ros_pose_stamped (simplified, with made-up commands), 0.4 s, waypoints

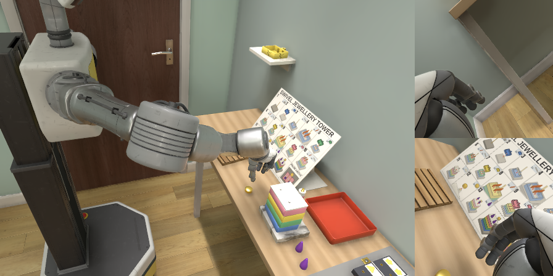R 605 -362 921, 2 1 -100, 85 53 2, 40, tips 14 22 134, 26 78 135, 7 79 135, -11 44 71. L 246 310 668, 13 5 -99, -99 5 -13, 104, tips 9 10 133, 25 -112 135, 7 -113 135, -11 -113 131. Base. Camera 182 -943 1550, 30 76 -58, 94 -33 6
right_pose: {position: {x: 0.6048, y: -0.3615, z: 0.9215}, orientation: {x: 0.485, y: 0.874, z: 0.010, w: 0.007}}
right_gripper: {position: 0.0403}
right_thumb: {thumb_x: 0.0139, thumb_y: 0.0221, thumb_z: 0.1338}
right_index: {index_x: 0.0256, index_y: 0.0783, index_z: 0.1352}
right_middle: {middle_x: 0.0068, middle_y: 0.0789, middle_z: 0.1349}
right_ring: {ring_x: -0.0108, ring_y: 0.0437, ring_z: 0.0712}
left_pose: {position: {x: 0.2457, y: 0.3100, z: 0.6680}, orientation: {x: -0.689, y: 0.722, z: -0.027, w: 0.065}}
left_gripper: {position: 0.1037}
left_thumb: {thumb_x: 0.0088, thumb_y: 0.0099, thumb_z: 0.1331}
left_index: {index_x: 0.0249, index_y: -0.1125, index_z: 0.1348}
left_middle: {middle_x: 0.0065, middle_y: -0.1126, middle_z: 0.1353}
left_ring: {ring_x: -0.0114, ring_y: -0.1132, ring_z: 0.1313}
base: {forward: 0.0000, left: 0.0000, turn_left: 0.000}

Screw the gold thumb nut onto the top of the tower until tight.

right_pose: {position: {x: 0.6014, y: -0.3339, z: 0.8577}, orientation: {x: 0.381, y: 0.925, z: 0.002, w: -0.001}}
right_gripper: {position: 0.0416}
right_thumb: {thumb_x: 0.0137, thumb_y: 0.0216, thumb_z: 0.1341}
right_index: {index_x: 0.0256, index_y: 0.0794, index_z: 0.1356}
right_middle: {middle_x: 0.0068, middle_y: 0.0801, middle_z: 0.1348}
right_ring: {ring_x: -0.0107, ring_y: 0.0437, ring_z: 0.0713}
left_pose: {position: {x: 0.2456, y: 0.3098, z: 0.6681}, orientation: {x: -0.689, y: 0.722, z: -0.027, w: 0.064}}
